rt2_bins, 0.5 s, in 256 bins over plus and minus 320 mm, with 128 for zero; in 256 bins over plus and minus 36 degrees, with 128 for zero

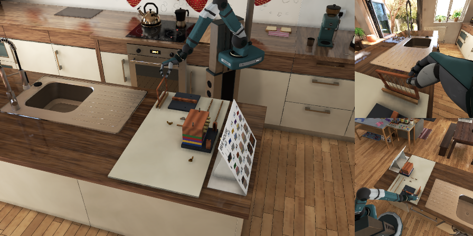R 45 -603 170, 47 -51 -72, -73 -68 1, 3, tips 16 37 125, 21 55 123, 5 55 121. Base. Camera 1761 -1465 1227, -71 39 -59, 50 87 -2

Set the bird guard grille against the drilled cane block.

0 128 128 132 128 128 128 255 128 128 128 128 128 128 128 128 128 128 128 128
